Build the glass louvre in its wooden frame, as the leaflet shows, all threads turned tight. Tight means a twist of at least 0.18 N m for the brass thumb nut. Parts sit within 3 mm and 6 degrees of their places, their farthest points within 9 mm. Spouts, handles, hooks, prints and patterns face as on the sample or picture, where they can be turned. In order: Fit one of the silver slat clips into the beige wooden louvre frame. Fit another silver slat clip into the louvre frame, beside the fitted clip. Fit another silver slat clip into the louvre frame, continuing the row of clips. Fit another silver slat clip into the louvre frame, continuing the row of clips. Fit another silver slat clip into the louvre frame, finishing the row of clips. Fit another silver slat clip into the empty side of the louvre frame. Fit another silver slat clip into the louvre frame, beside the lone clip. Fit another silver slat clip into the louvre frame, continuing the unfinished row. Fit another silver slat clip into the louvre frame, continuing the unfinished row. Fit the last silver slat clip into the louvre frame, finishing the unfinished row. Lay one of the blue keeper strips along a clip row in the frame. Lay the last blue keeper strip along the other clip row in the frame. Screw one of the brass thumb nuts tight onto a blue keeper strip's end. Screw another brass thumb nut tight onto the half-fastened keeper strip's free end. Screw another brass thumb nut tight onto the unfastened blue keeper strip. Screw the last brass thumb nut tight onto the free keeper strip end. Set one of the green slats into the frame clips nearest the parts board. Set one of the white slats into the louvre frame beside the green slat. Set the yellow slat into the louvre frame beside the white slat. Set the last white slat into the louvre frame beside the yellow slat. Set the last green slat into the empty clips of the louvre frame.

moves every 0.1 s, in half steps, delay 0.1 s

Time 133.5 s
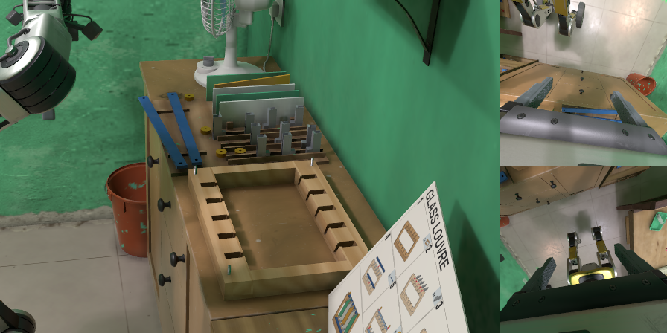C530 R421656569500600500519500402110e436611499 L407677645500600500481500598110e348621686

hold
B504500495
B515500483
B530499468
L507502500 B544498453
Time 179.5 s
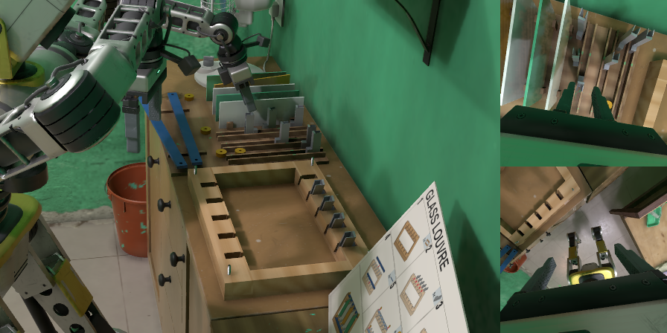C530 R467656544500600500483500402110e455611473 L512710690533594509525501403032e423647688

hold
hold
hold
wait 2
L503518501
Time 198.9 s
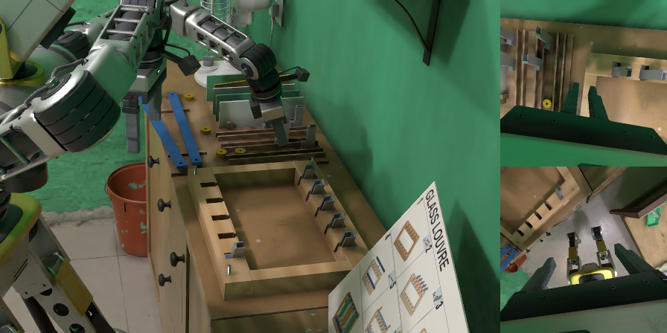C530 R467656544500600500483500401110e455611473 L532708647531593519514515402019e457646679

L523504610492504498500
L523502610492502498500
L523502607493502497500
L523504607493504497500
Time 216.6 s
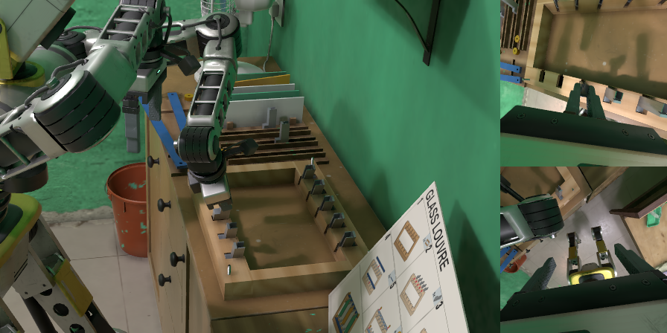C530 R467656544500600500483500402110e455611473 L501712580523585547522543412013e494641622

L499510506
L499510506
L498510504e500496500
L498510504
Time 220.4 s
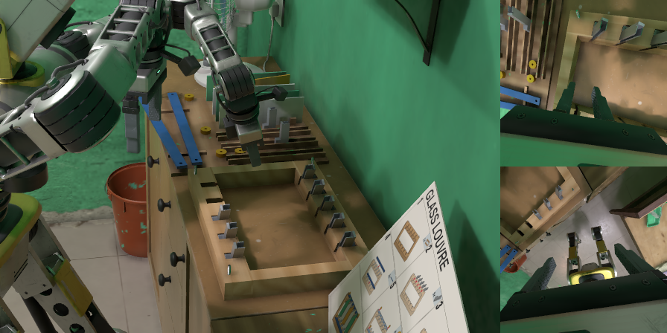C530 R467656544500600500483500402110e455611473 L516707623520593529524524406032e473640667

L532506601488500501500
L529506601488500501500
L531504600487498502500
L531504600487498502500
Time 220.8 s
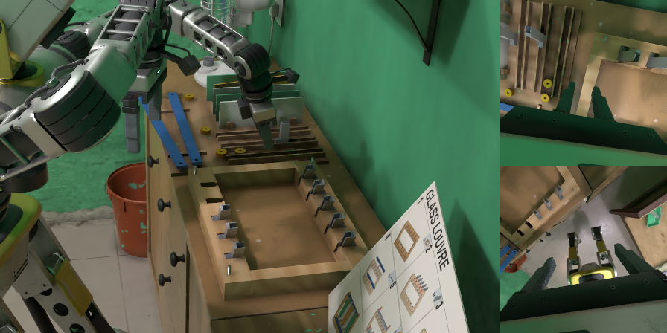C530 R467656544500600500483500402110e455611473 L522708644519596520524515404032e458646678

L531504600489500502500
L531506600489500502500
L531504597488498501500
L529504594488498501500e497496499
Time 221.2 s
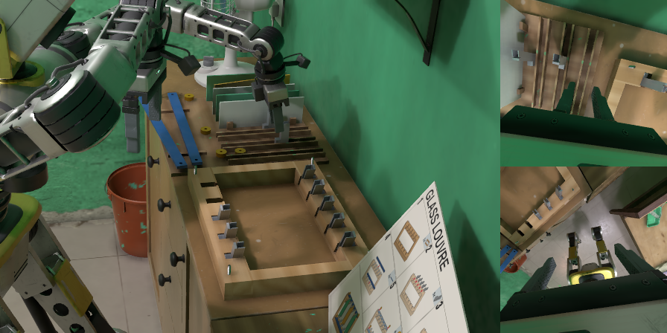C530 R467656544500600500483500402110e455611473 L529709666517598511525507403032e452649682

L522504577491500501500
L517502551494500499500
L510502529497500499500
L506500516
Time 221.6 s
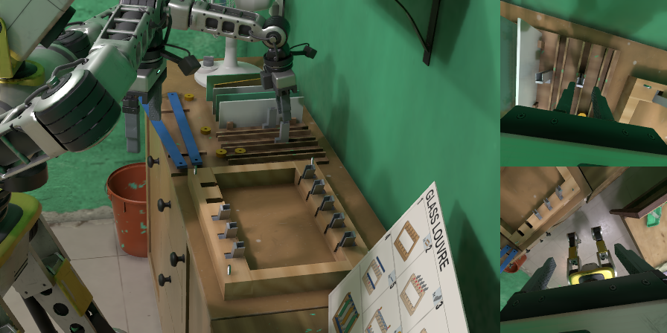C530 R467656544500600500483500402110e455611473 L533710680517598505526500403032e452648682

L502500506500500500500
hold
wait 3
L500516500
L500532500
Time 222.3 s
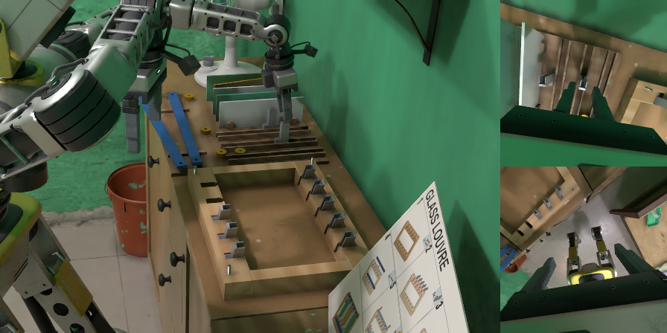C530 R467656544500600500483500402110e455611473 L534710681517598505526500403032e453648681

L498542501
L500540500
L500528500
L500514500
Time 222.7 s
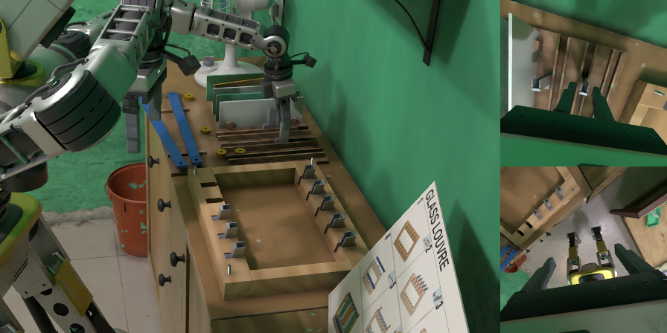C530 R467656544500600500483500402110e455611473 L534718681517599505526500403032e454650681

hold
L500502500
L500500500500500500468
hold
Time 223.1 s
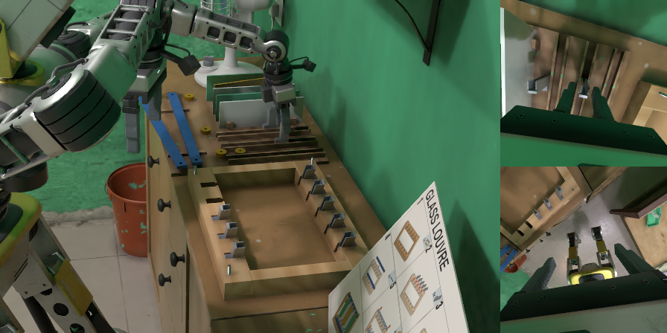C530 R467656544500600500483500402110e455611473 L534720681517598505526500403032e454650681

hold
hold
L500496500
L500482500
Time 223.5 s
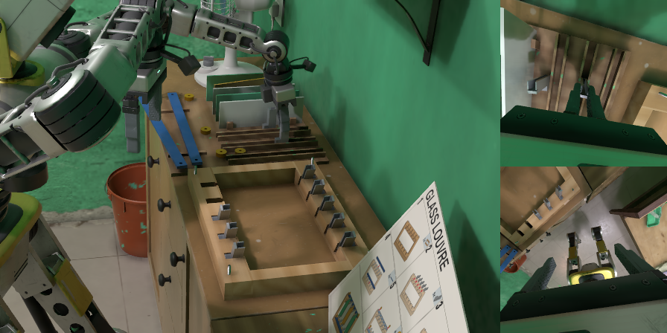C530 R467656544500600500483500402110e455611473 L534720681517598505526500403013e454650681

L499466496
L491448475503500501500
L478442450507500503500
L468460423512500504500
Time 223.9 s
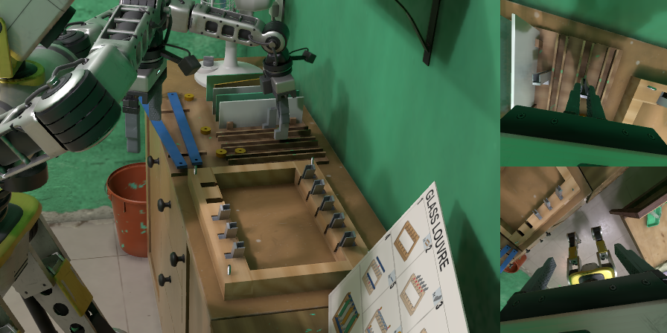C530 R467656544500600500483500402110e455611473 L532712678517598506526502403013e452649682

L461486406512500504500
L458500398515500504500e508490494
L455502397513500506500e519484489
L457500396513500506500
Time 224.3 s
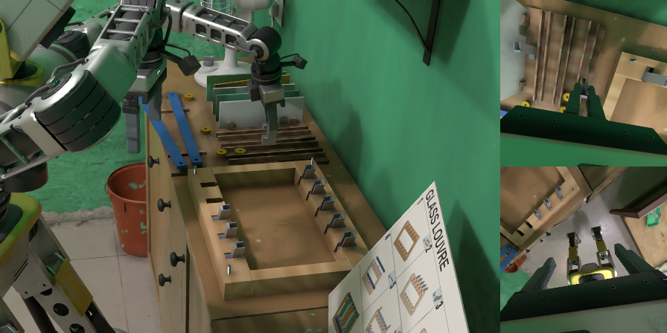C530 R467656544500600500483500402110e455611473 L524708658514598516525512404013e452648682

L458502398513500506500
L458502398514500503500
L455502397514500503500
L455502397513502506500
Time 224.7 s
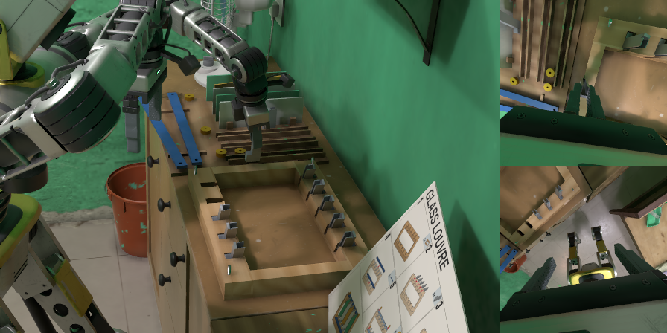C530 R467656544500600500483500402110e455611473 L515708636512596526525523406013e460644677

L458500398513500506500
L458500398513500506500e576476423
L458500398512500504500e574480409
L458500398514500503500e570486400
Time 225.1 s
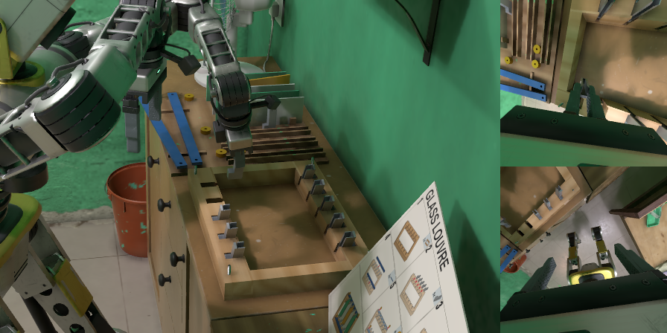C530 R467656544500600500483500401110e455611473 L506708615509593536523533409013e476640663

L460502404512500504500e560490395
L469504429509500503500e541496417
L480506456507500503500
L489508481
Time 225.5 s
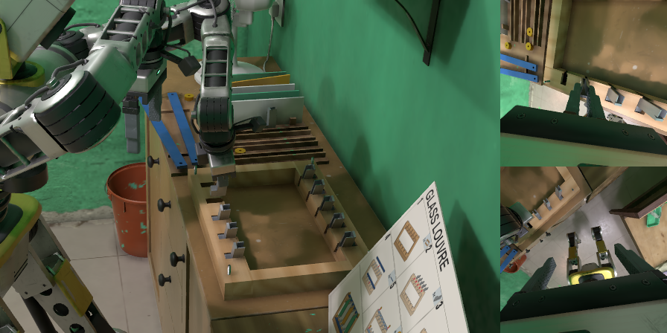C530 R467656543500600500483500402110e455611473 L498709597507589544522542412013e488638643

L497508495
hold
L501502502
hold
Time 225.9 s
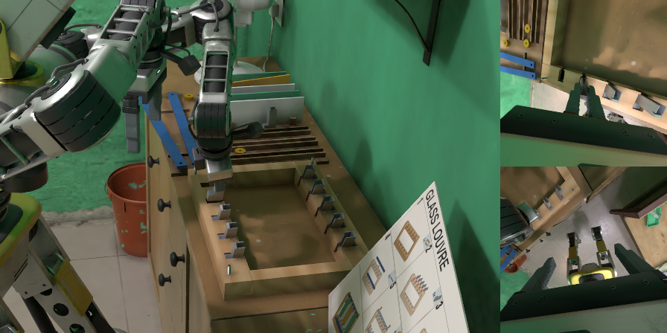C530 R467656544500600500483500402110e455611473 L497710596507589545522542412013e490639639

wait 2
L500502500
L499506503501500502500
L499510503
L498512504
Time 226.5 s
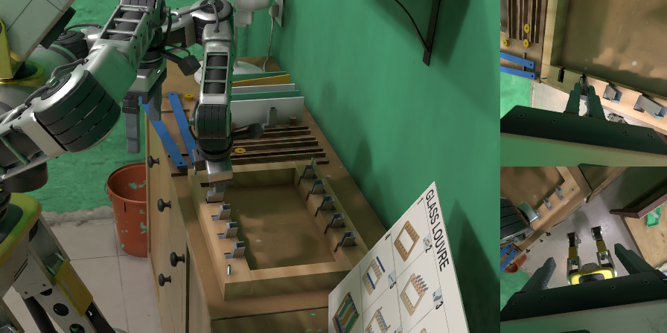C530 R467656544500600500483500402110e455611473 L497711596506589545522543412013e490639640

L499512506
L499510506
L499510506
L499510506
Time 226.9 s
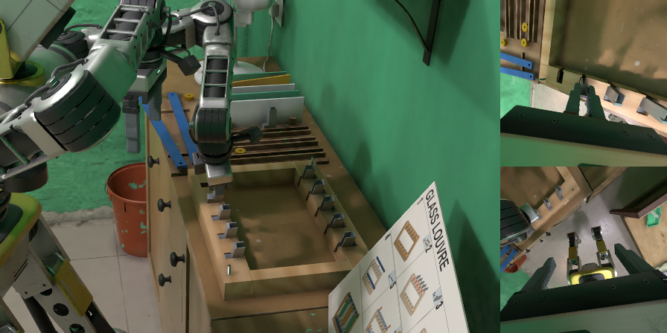C530 R467656544500600500483500402110e455611473 L497714597506589545522543412013e490640640

L498510504
L498510504
L498510504
L499510506
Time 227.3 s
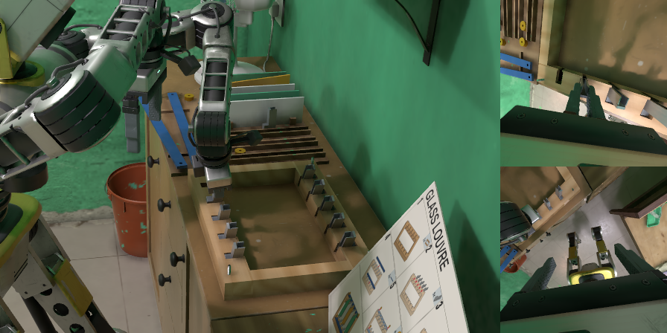C530 R467656544500600500483500402110e455611473 L497716598506589545522543412013e490641641

L499510506
L498510504
L499510503
L501510504
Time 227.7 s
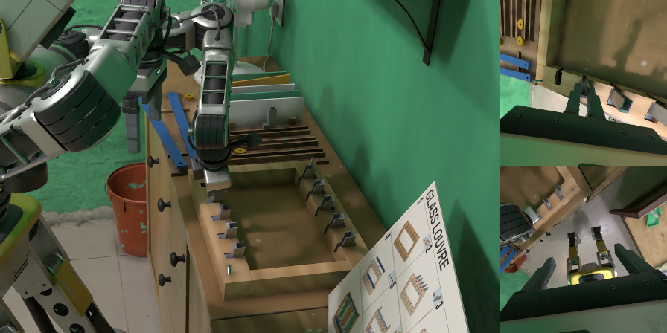C530 R467656544500600500483500402110e455611473 L496718599506589545522543412013e490643641

L501508504
hold
L500500500
hold
hold
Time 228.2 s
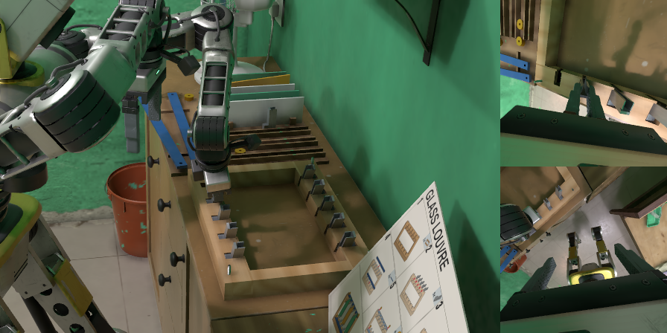C530 R467656543500600500483500402110e455611473 L497719599506589545522543412013e490643641

hold
hold
hold
L500500500500500500510
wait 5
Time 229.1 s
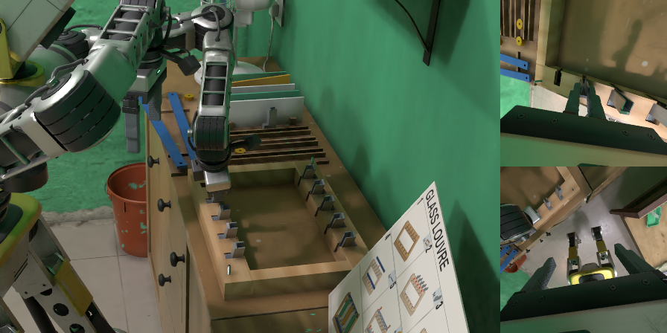C530 R467656544500600500483500402110e455611473 L496719599506589545522543412023e490643641

hold
L502490496
L503476491
L510454493
L515438504497498499500
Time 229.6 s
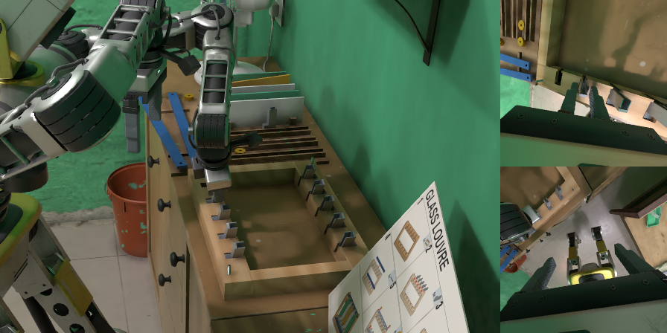C530 R467656544500600500483500402110e455611473 L497716598506589545522543412023e490642641

L522448536493498497500
L524478575491498497500
L526500600489496498500
L527506605488496496500
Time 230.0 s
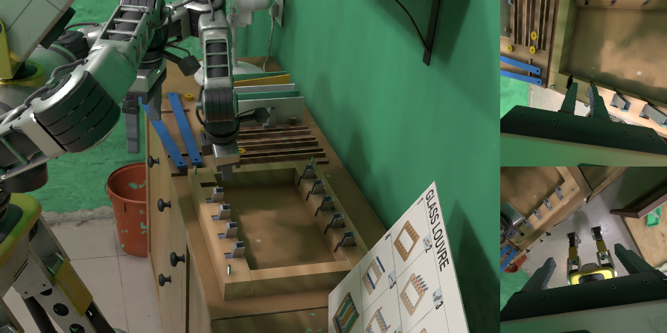C530 R467656543500600500483500402110e455611473 L501707606507591541523539411023e484638651

L527504602488498496500
L526504600489498495500e421514577
L527504602489496495500
L527504602489496495500
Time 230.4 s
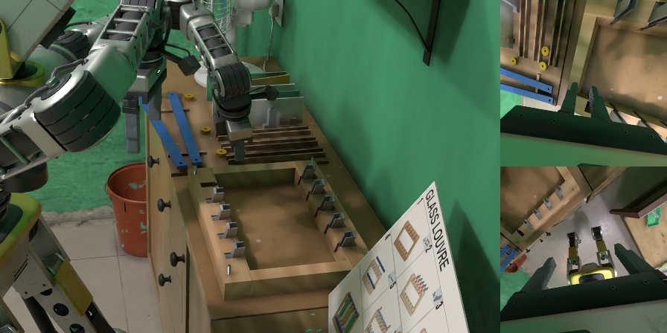C530 R467656544500600500483500402110e455611473 L507708628509594533526530408023e468642671

L526504603489498498500
L527502602489498495500
L526502600489496495500
L526504600489496495500
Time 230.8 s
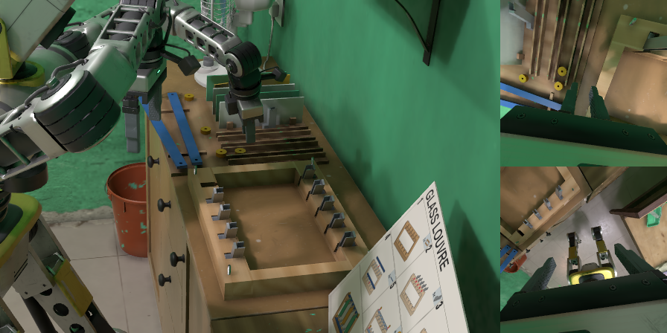C530 R467656544500600500483500402110e455611473 L513709650510596525529521407023e452647682

L527504602488498496500
L527504602488498496500
L527504602489498495500
L527504602491496497500
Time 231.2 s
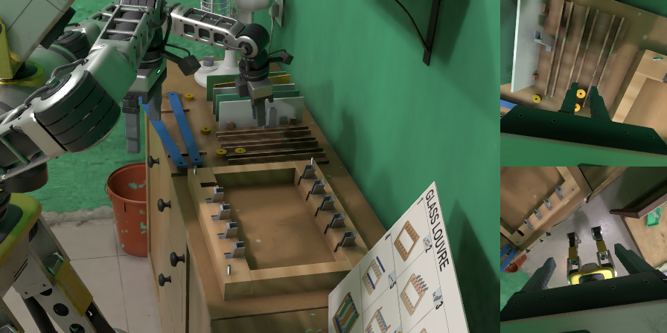C530 R467656544500600500483500402110e455611473 L518709671513598516532512406023e443651685

L527502598491496497500
L525502594489498495500
L520500576492498496500
L514500550496498498500
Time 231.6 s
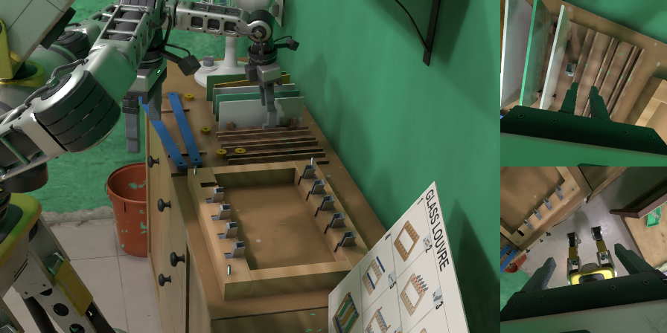C530 R467656544500600500483500402110e455611473 L524710692515599509534503406023e444651685

L509500528499500498500
L504500514499500498500
L502500506
hold
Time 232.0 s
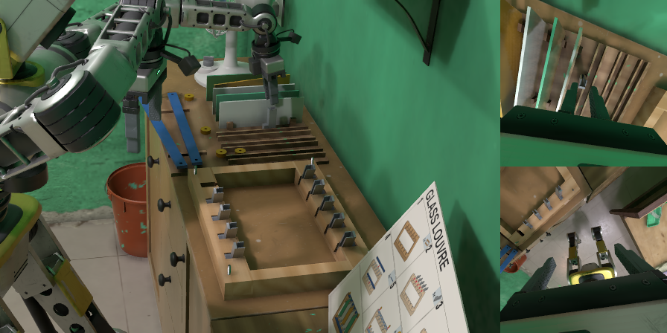C530 R467656544500600500483500402110e455611473 L526710700516598506535500406023e446651684

hold
hold
hold
L500518500
L501534502e505498497
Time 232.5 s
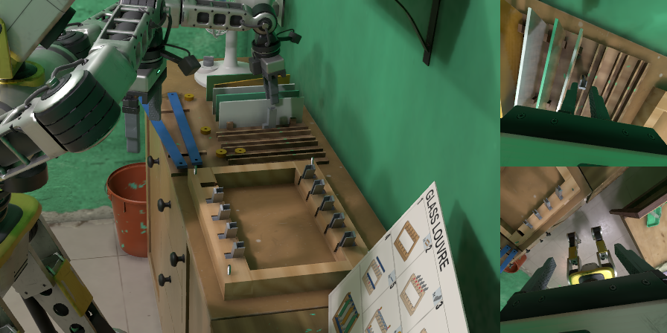C530 R467656544500600500483500402110e455611473 L526710700516598506535500406023e446651684

L501542502e507498496
L500538500e507500496
L500528500
L500516500
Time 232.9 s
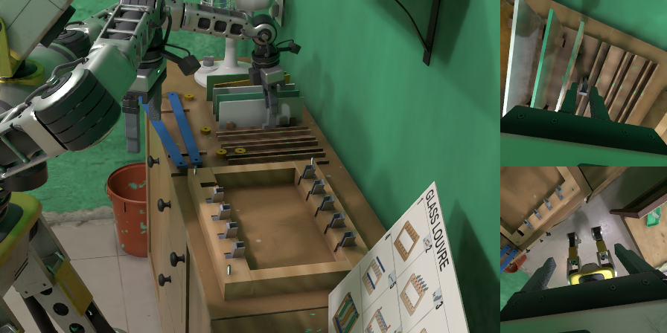C530 R467656544500600500483500401110e456611473 L526718701516598506535500406023e448651684

hold
hold
hold
L500500500500500500477
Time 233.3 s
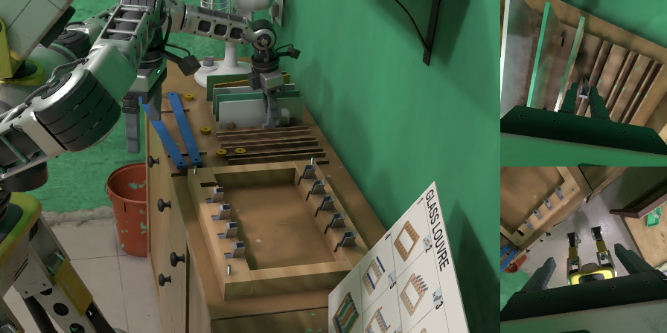C530 R467656544500600500483500402110e455611473 L526720700516598506535500406023e448651684

hold
hold
hold
L502490499
L500474500
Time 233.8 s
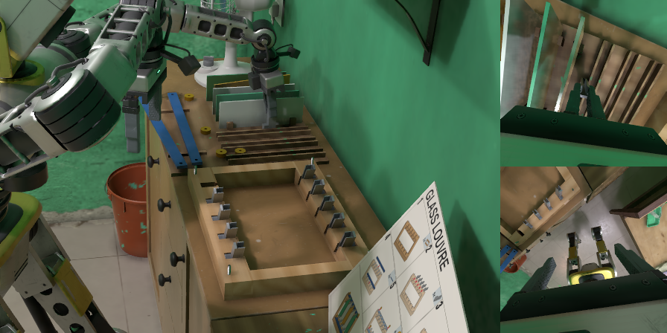C530 R467656544500600500483500402110e455611473 L526720701516598506535500406013e448651684

L494458484503500501500
L484452455506502501500
L475460427509502503500
L467480407512502504500
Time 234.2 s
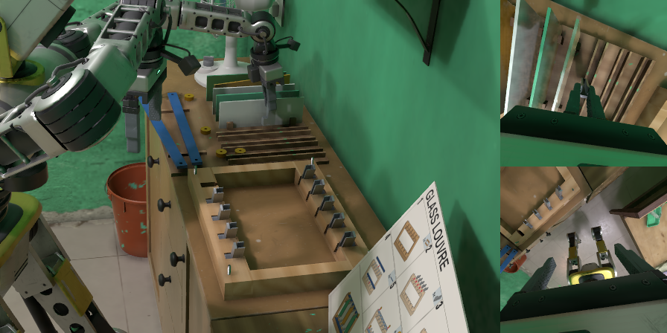C530 R467656544500600500483500402110e455611473 L525713696516598508535502406013e444651685

L463496397513504506500
L460500394513504506500
L460500394513504506500
L462500393513504506500
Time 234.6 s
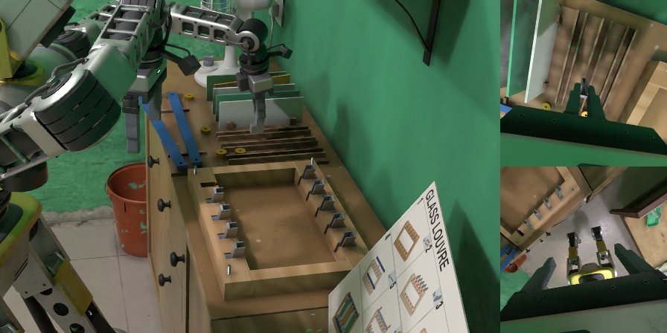C530 R467656544500600500483500402110e455611473 L517710676513597518532513406013e441651686

L463500395513504506500
Re498500501 L463500395513504506500e548480482
L462500396512504507500e562474473
L462498396513504506500e574468463
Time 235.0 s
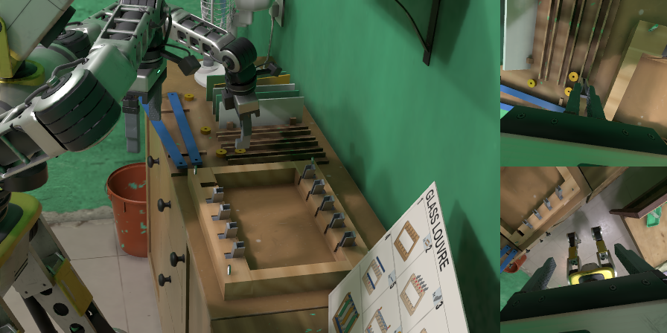C530 R467656544500600500483500402110e455611473 L509710653511596527529523407013e448649684

L460500394513504506500
L463498395512502504500
L462498396512502504500
L463498397513504506500
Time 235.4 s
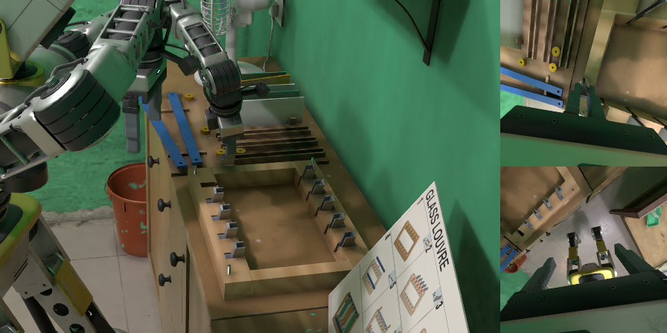C530 R467656544500600500483500402110e455611473 L501709631509593537525534409013e465643674

L468502413511504505500
L479504440507502503500
L486506468504500502500
L495508489
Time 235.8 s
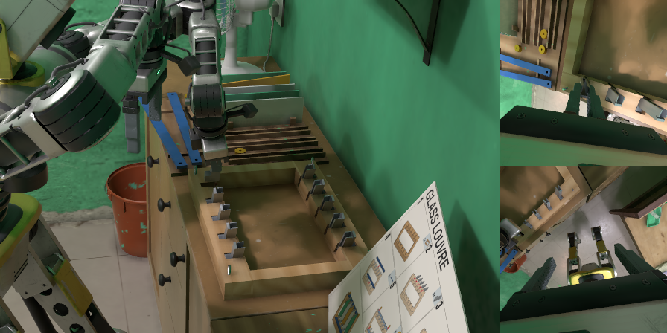C530 R467656543500600500483500402110e455611473 L494710613507589544522542412013e481641657

L499508498
hold
hold
hold
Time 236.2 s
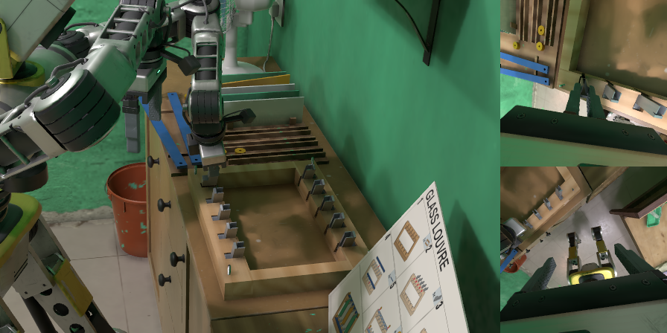C530 R467656544500600500483500402110e455611473 L493711611507589545522542412013e482641655

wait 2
L498500501
L498504504501500502500e501494497
L499506506
L501508504
L499510506
